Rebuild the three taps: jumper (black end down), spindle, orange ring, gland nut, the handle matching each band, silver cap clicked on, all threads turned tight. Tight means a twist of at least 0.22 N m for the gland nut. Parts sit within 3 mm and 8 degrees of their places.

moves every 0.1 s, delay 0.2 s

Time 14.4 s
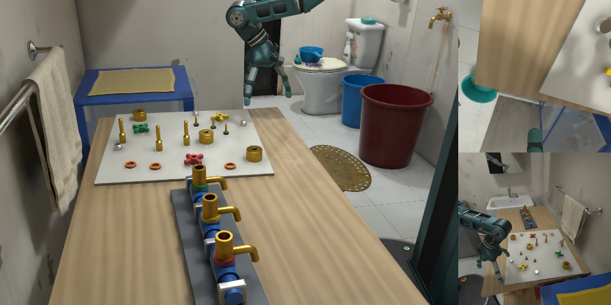C528 R525604553500600500400500503148t500416653i573542653m427542653e567521540

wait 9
R498500501500499501500
R490499504499496505500t500506500i495497500m505497500
R481497507497493510500t500512500i490494500m510494500
R477496510496490513500t500511500i490494500m510494500
R477495512496488514500t500509500i491495500m509495500
R479494514496486514500t500506500i491495500m509495500
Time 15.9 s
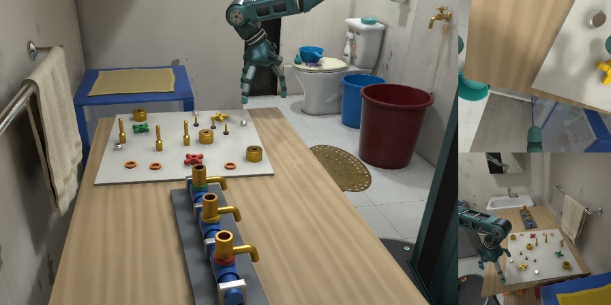C528 R519603554491600497400491497134t500425653i565538653m435538653e568522542

R481493514497485513500t500505500i491495500m509495500
R484493514498484513500t500505500i491495500m509495500
R488493514499483512500t500507500i491495500m509495500
R491493514500483511500t500508500i491495500m509495500
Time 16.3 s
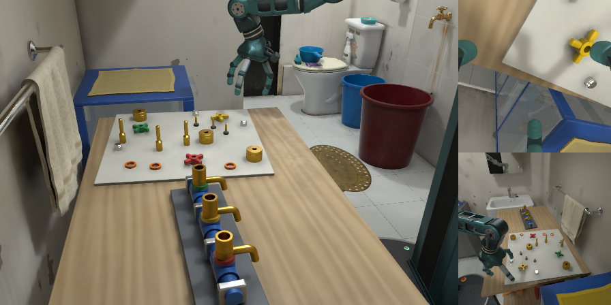C528 R510600560474596488407472478113t500433653i555532653m445532653e571526545

R493492515501483510500t500508500i490494500m510494500
R497493515502483510500t500508500i490494500m510494500
R500494516503482509500t500508500i490494495m510494495
R503494516503482508500t500508500i490494490m510494490
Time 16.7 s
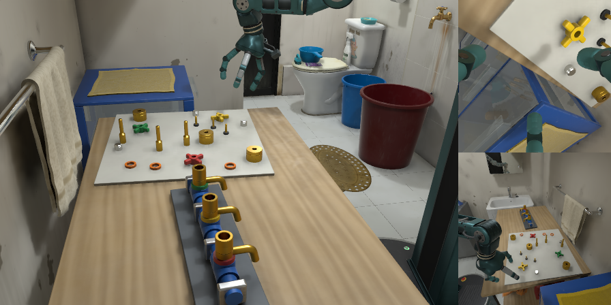C528 R507597565464591481418460459093t500441653i545526653m455526653e575529547

R506494516504482507500t500508500i490494486m510494486
R509495516506482506500t500511494i490494488m510494488
R512496516507482505500t500512490i491495493m509495493
R514497516507482504500t500512487i491495497m509495497
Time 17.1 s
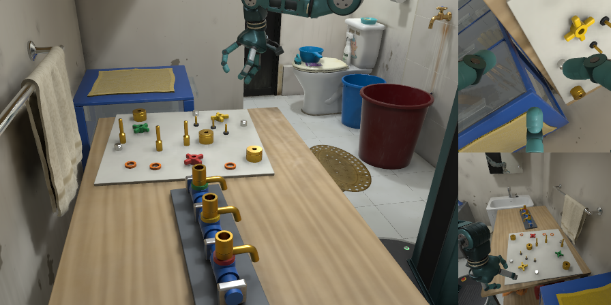C528 R507595571459588475437453438065t500451653i532518644m468518644e580534549

R517498517508482503500t500512489i491495499m509495499
R519498517509482502500t500510493i495497500m505497500
R522498517510482502500t500507497i495497500m505497500
R523498517510482501500t500505499i496498500m504498500
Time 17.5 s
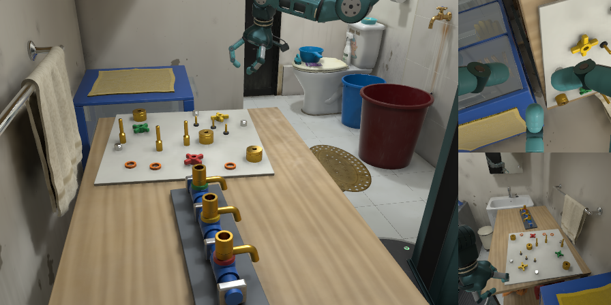C528 R514593579462589474461459418035t500469638i520511637m480511637e589540550

R525499517510483499500t500505500
R527499517511483498500t500505500
R529499517512484498500t500506500
R530498517512484497500t500505500
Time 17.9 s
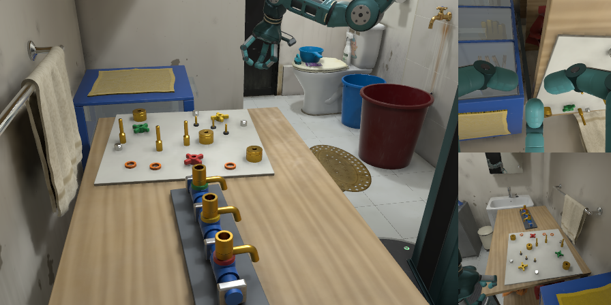C528 R523593585466591477481469407025t500475637i516509637m484509637e595544549

R531497518513485496500t500502498i497498498m503498498
R532497518513486495500t500507495i489494493m511494493
R533496517513486494500t500502499i497498498m503498498
R533494517514486493500t500506498i494496496m506496496
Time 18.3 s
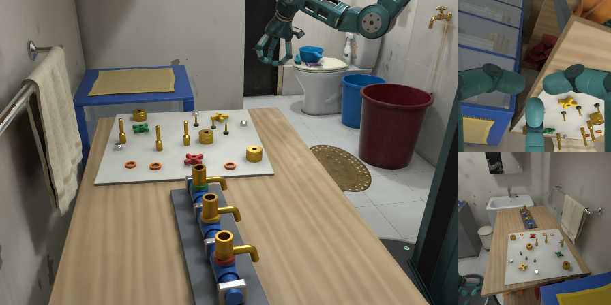C528 R535592593475596486502486401019t500481636i515509636m485509636e604549547

R533493517514487493500t500498503i506504504m494504504
R530493515512489493500
R525494512510492494500
R514496507506495496500
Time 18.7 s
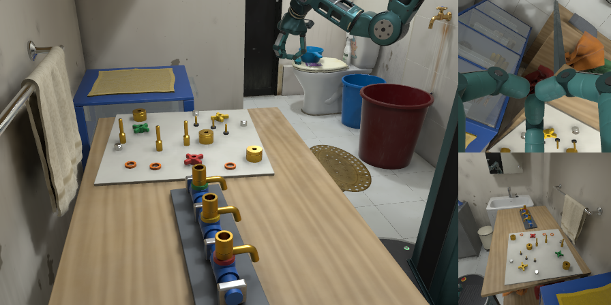C528 R551589601486599503523506403010t500485635i510506634m490506634e613553543

hold
R500500500
hold
B500500501
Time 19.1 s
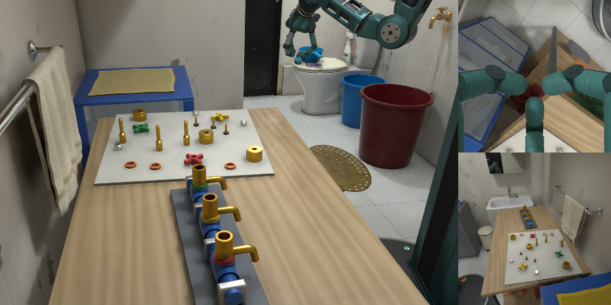C528 R556588604490599510530512405018t500483636i515508636m485508636e615554542

B500500507
B500500519
B500500534
R499500499 B500500548
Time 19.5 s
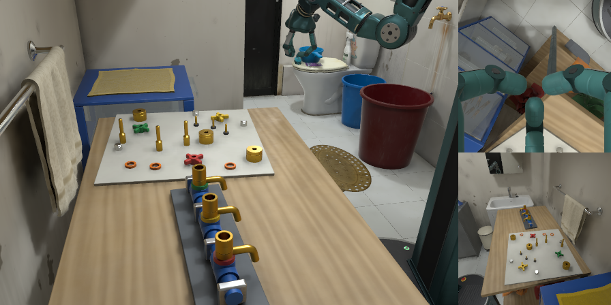C528 R555588603490599509531512406018t500483636i515509636m485509636e615554541

B500500560
B500500569
R500500499 B500500575
B500500578
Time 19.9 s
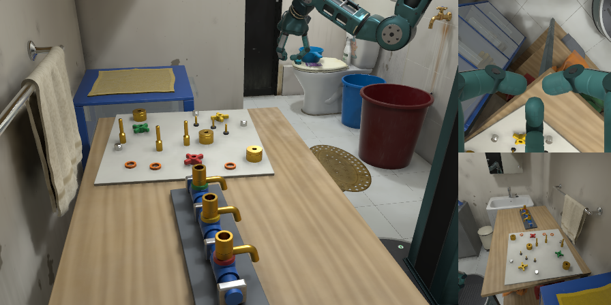C528 R545588587489599508544512411018t500483636i515509636m485509636e613554535

R500500499 B500500579
B500500577
B500500572
B500500565
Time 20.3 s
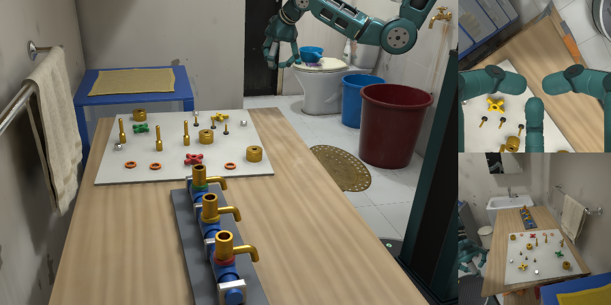C528 R534588561487599505562512423018t500483636i515509636m485509636e612554525

B500500555
B500500543
R500499502 B500500529
B500500514
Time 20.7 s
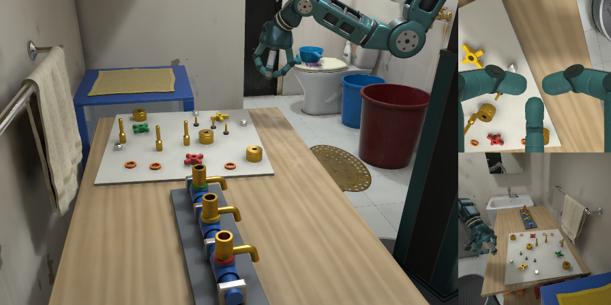C528 R529588539487599503575512435018t500483636i515509636m485509636e612554517

R500500502 B506500503
B519500499
B535500499
B548500500
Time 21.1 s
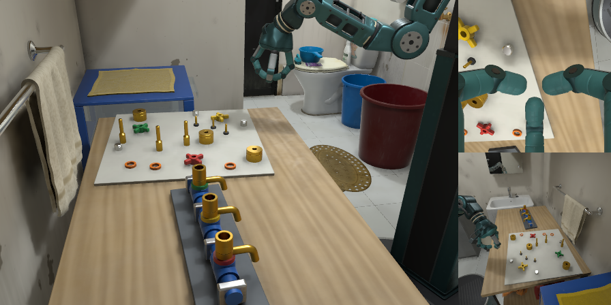C528 R529588534486599502578512438018t500483636i515509636m485509636e612554516

B555500500
B556500500
B550500500
B538500500
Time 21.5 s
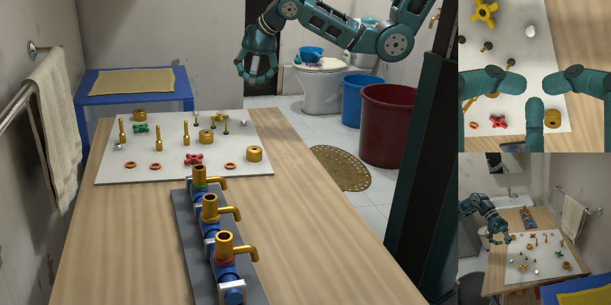C528 R511588523487599502578512438018t500483636i515509636m485509636e592554504

B522500500
hold
R504498502500500501500
hold
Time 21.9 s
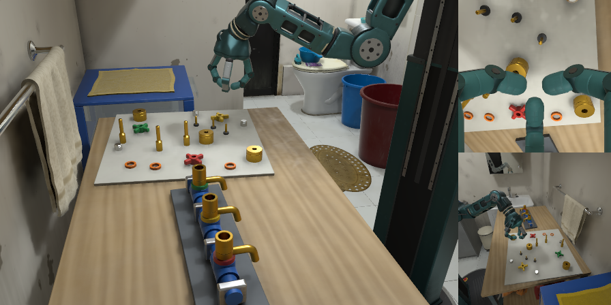C528 R499589516487599503578512438018t500483636i515509636m485509636e583554498

hold
hold
hold
hold
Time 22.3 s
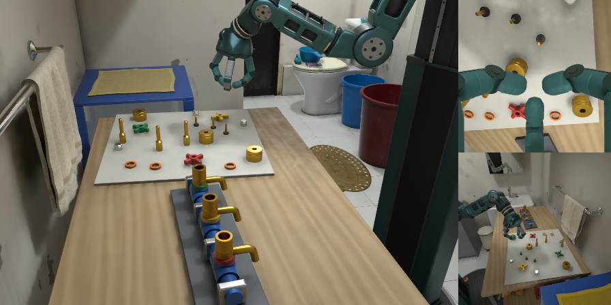C528 R500588516486599502577512438018t500483636i515509636m485509636e584554498

hold
Re498504500
R501499500e497507500
Re496509500
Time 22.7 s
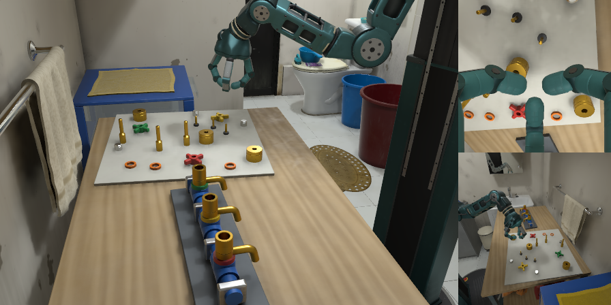C528 R500588516486599503577512438018t500483636i515509636m485509636e583555498

Re496510500
Re495511501
R500499500e493513501
Re492514501
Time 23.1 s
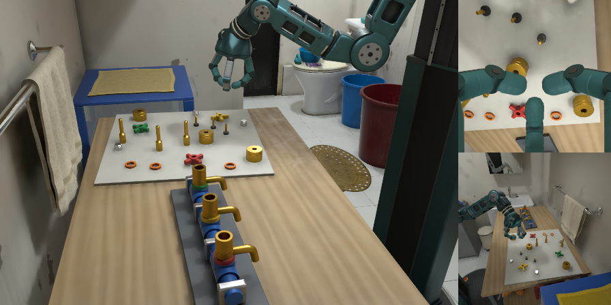C528 R500588516486599503577512438018t500483636i515509636m485509636e582559498

Re491516501
Re490517501
Re489517501
Re489517501
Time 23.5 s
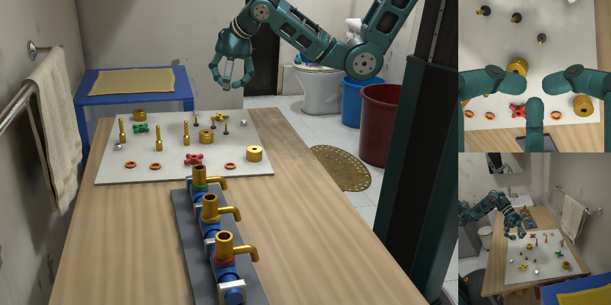C528 R500588516486599503577513438018t500483636i515509636m485509636e579565498

Re488516501
Re488516501
Re487516501
Re487516501
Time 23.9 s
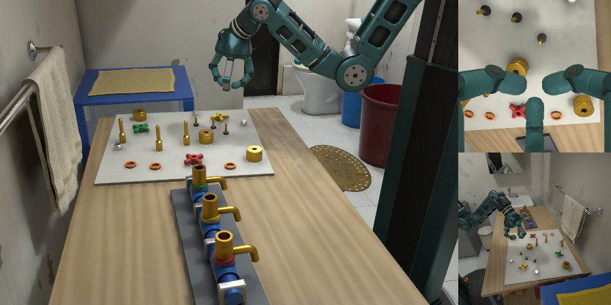C528 R500588516486599503577513438018t500483636i515509636m485509636e574572499

Re486515501
Re486514501
Re486514501
Re485513501
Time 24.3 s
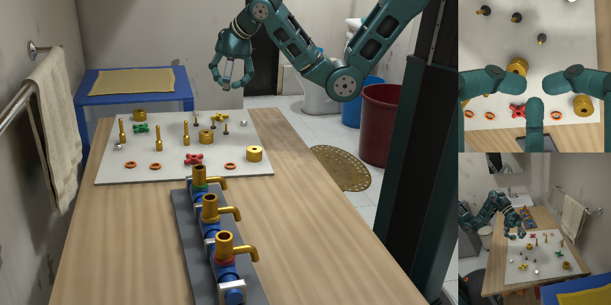C528 R500588516486599503577513438018t500483636i515509636m485509636e569579499

Re485513502
Re485512502
Re485512502
Re487510501
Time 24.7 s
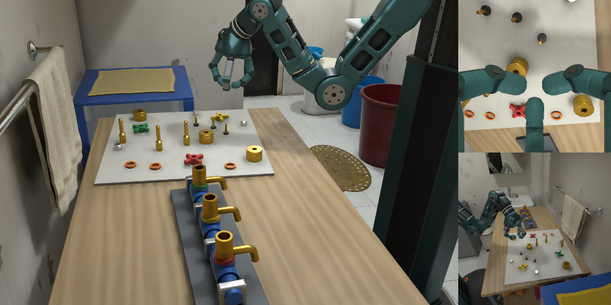C528 R500588516486599503577513438018t500483636i515509636m485509636e564583500

Re489508501
R500500500e492506501
Re494505501
R500501500
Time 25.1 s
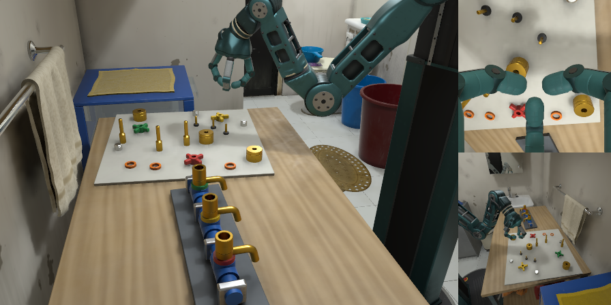C528 R500588516486599503577513438018t500483636i515509636m485509636e559587500

Re497503500
hold
hold
hold
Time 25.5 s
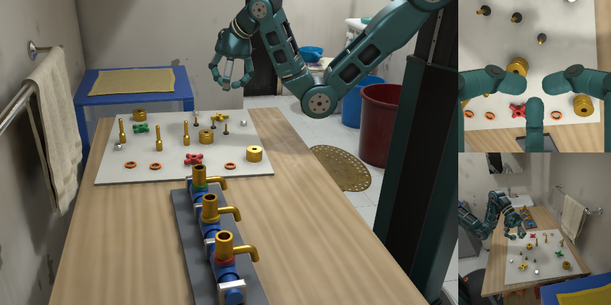C528 R500588516486599503577512438018t500483636i515509636m485509636e557588500

hold
R499506502500497497500
R498511504500494494500
R497515506499491492500
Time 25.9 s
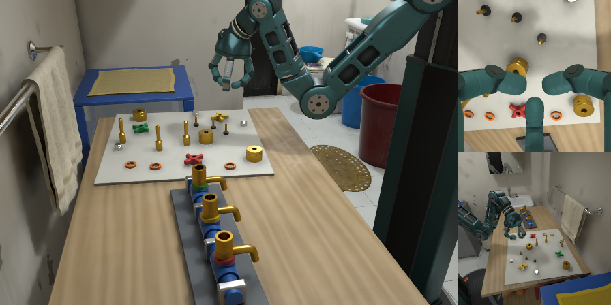C528 R500588516486599503578512438018t500483636i515509636m485509636e557589500

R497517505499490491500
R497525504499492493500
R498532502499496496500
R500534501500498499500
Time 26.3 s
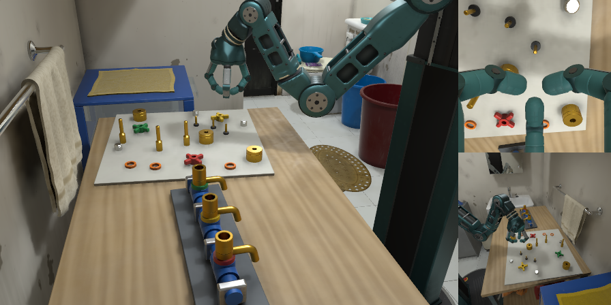C528 R499595518498600501586502448018t500483636i515509636m485509636e556588503

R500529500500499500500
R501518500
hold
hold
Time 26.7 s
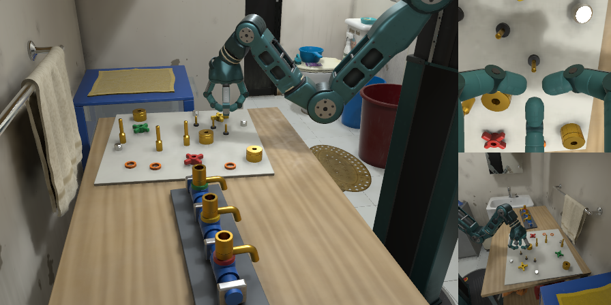C528 R499607518501600500587499451018t500483636i515509636m485509636e562593503

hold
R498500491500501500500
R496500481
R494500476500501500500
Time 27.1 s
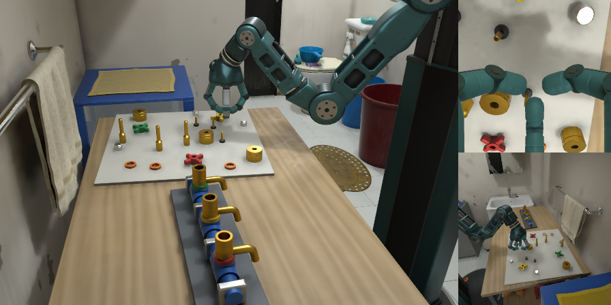C528 R499608518500600500587500451018t500483636i515509636m485509636e563593503

R495500478500502500500
R497500486
hold
hold
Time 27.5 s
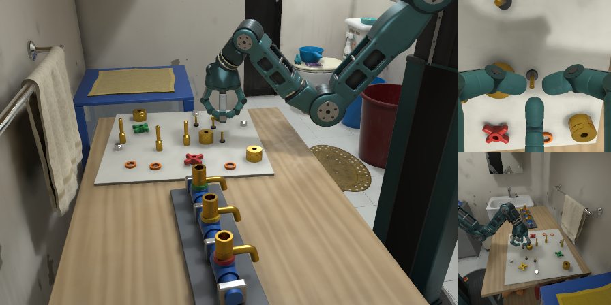C528 R497608509500600500586500449018t500483636i515509636m485509636e562593498

hold
hold
R500500498500504500500
R499500497500508500500
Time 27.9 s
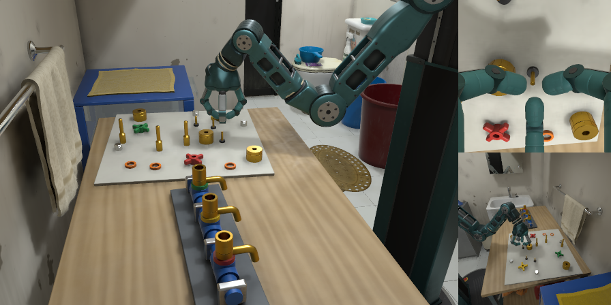C528 R497608509500600500586500449018t500483636i515509636m485509636e562593498

R499499496501514500500
R499499495501517500500
R499500493500519500500
R499500493500519501500
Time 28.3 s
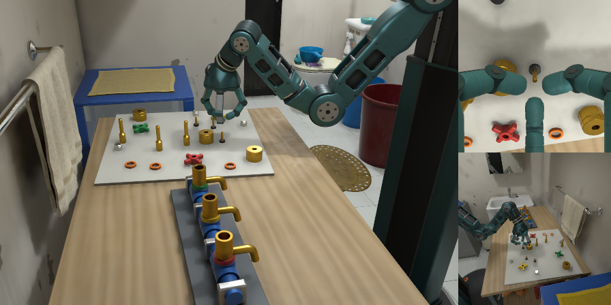C528 R496608508500600501576500434018t500483636i515509636m485509636e561592496

R500500495500515500500
R500500497500511500500
R500500499500506500500
hold
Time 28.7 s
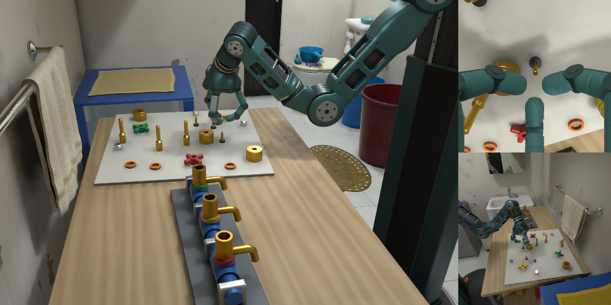C528 R496608505500600500561500421018t500483636i515509636m485509636e559591494

hold
R500511499
R500521499500500499500t500503500i498499500m502499500
R500525499t500506500i496498500m504498500
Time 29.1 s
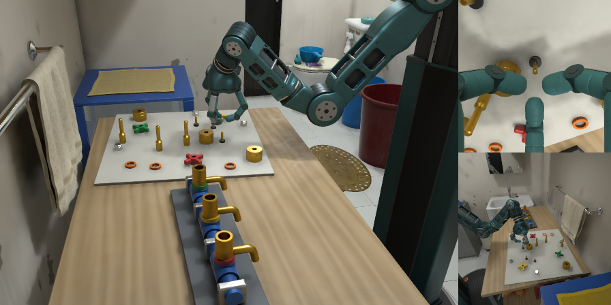C528 R496608505499600500558501418018t500483636i515509636m485509636e559590493

R500520500
R500512500t500505500i496498500m504498500
Rt500504500i496498500m504498500
Rt500504500i496498500m504498500
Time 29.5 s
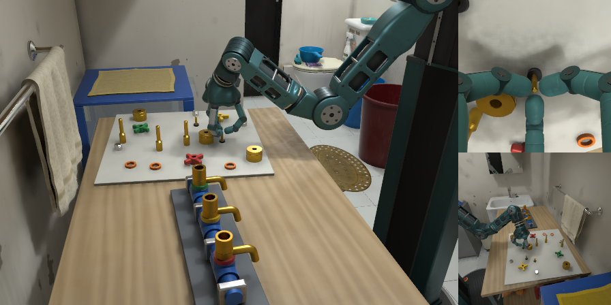C528 R496617505501600500558500418009t500488636i512507636m488507636e562593493

Rt500505500i496497500m504497500
Rt500501499i498499498m502499498
Rt500504496i493496494m507496494
R500499500t500507492i489493489m511494489
R500493500t500509493i488493490m512493490
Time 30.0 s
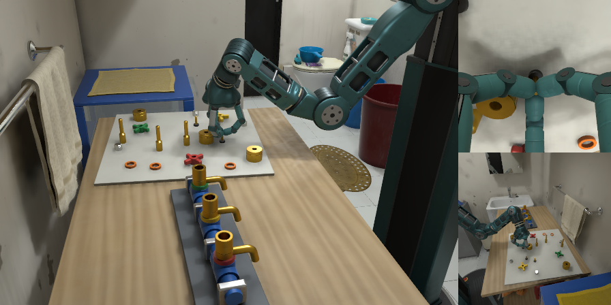C528 R496617505500600500558500418003t500492637i509505637m491505637e562593493

R500485498500499500500
R501477487500496500500t500507495
R501473474500493500500
R501476459500489500500
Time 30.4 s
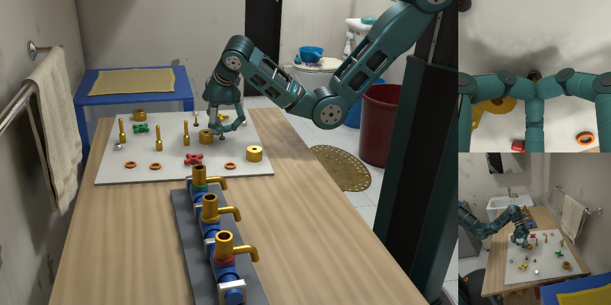C528 R496614505500600500558500419001t500492635i508505636m492505636e561592493

R501481449500486500500
R502487443500485500500
R502489442500485500500
R502490442500484499500
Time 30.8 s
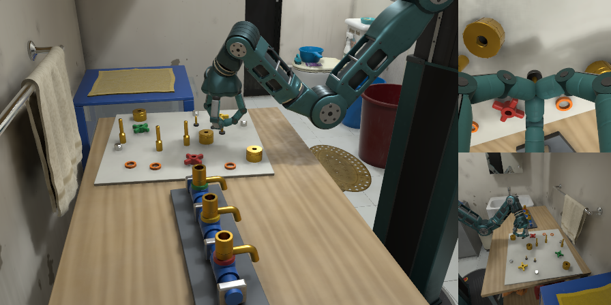C528 R496604487500600501571501430001t500492635i508505636m492505636e558589483

R502490442499484499500
R501490442499484500500
R501490441499484500500
R502489441499484500500
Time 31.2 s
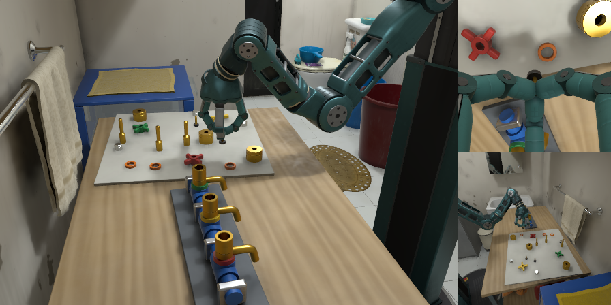C528 R497600466501600501583500445001t500492635i508505636m492505636e557586474

R502489442499484500500
R502490442500484501500
R502490442500484500500
R501490442499485500500
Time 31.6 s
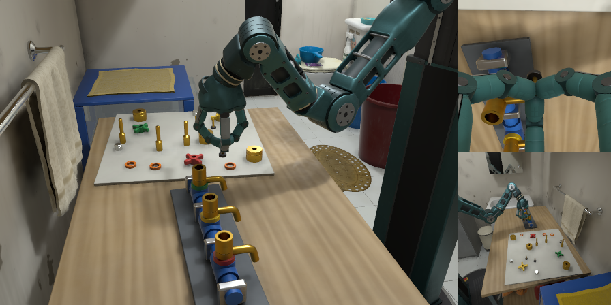C528 R498596442501600501594500465001t500492635i508505636m492505636e557580463

R501489442499485500500
R502490442499484500500
R502489443499484501500
R502490443499484501500
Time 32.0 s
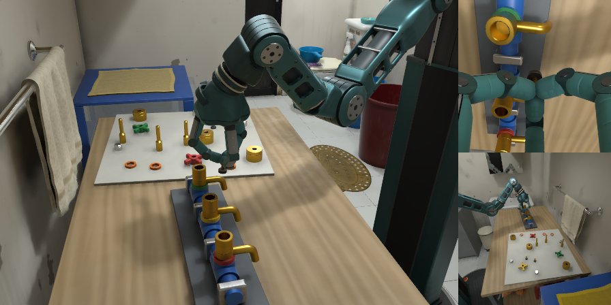C528 R498592418501600501599500487001t500492635i508505636m492505636e557571450

R501490442499484500500
R501493442499485500500
R501497445499486501500
R501506459499489501500
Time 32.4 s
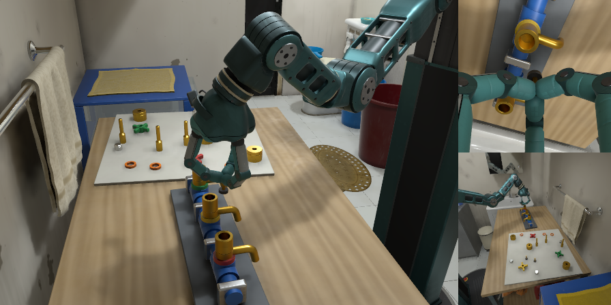C528 R499587391501600501599499513001t500492635i508505636m492505636e557554436

R500513475499493500500
R499511489499497500500
hold
R499501500
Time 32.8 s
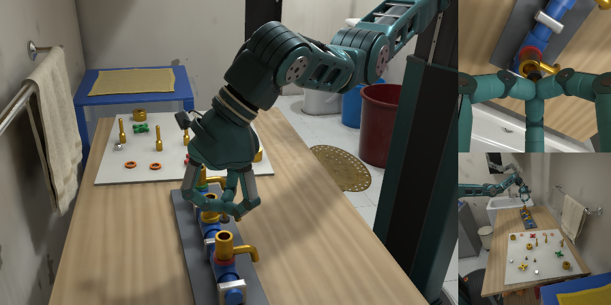C528 R500591376501600501596499526001t500492635i508505636m492505636e557542431

hold
R500501500500499500500
R500503500500498499500
R499506501501497498500
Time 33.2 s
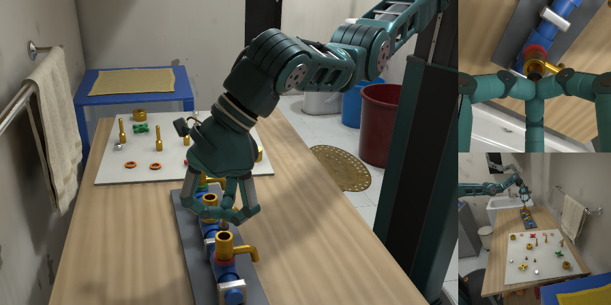C528 R499591375500600500596500527001t500492635i508505636m492505636e557542431

R499507501501497498500
R499507500
R500507499
R500506500
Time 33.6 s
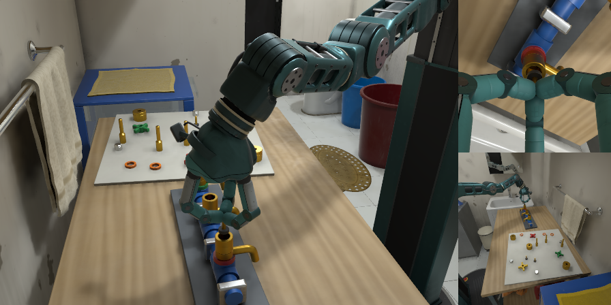C528 R499593376502600501595497530001t500492635i508505636m492505636e557540431

R500505500
hold
R500503500
hold
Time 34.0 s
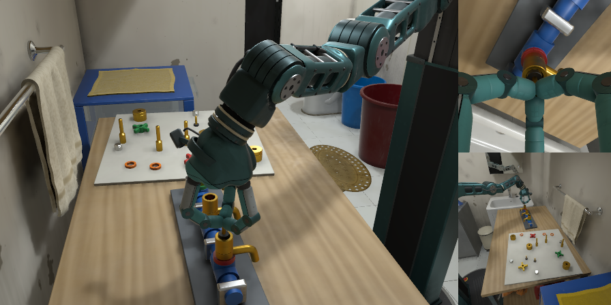C528 R499595375502600501595498530001t500492635i508505636m492505636e557540431

hold
R500500500
R500497500
hold
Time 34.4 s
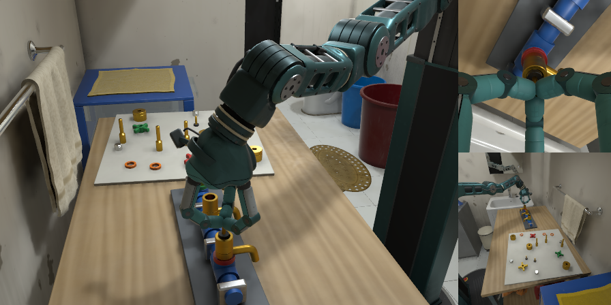C528 R499595375502600501595498530001t500492635i508505636m492505636e557540431

R500500500
R501503501
R501504501
R500503500
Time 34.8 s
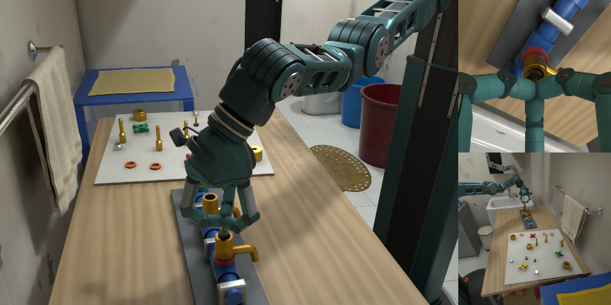C528 R499594375502600501595497530001t500492635i508505636m492505636e557540431

hold
hold
hold
R500507500
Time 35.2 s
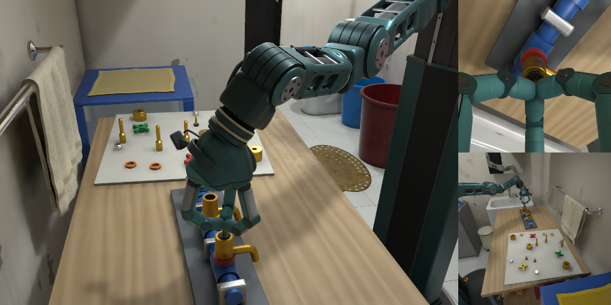C528 R499596375502600501595497530001t500492635i508505636m492505636e557541431

R500513500
R500512500
hold
hold
hold
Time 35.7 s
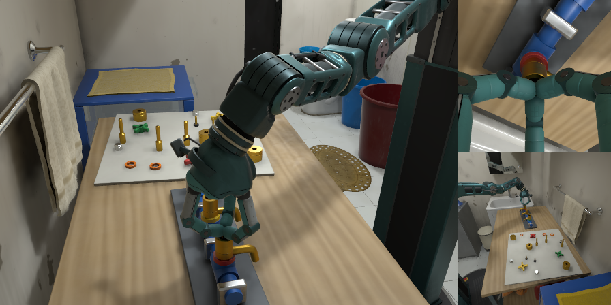C528 R499599375502600501595497530001t500492635i508505636m492505636e557541431

hold
R500501500t500505497i491495493m509495493
Rt500502499i497498498m503498498
Rt500499500i501500500m499500500
